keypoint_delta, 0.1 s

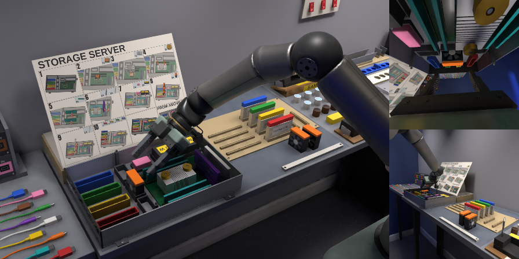R -102 724 877, -66 61 -44, 57 2 -82, 72. Camera 825, 2 57 82, 100 -4 0

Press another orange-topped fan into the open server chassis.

R528479517510508488520518508
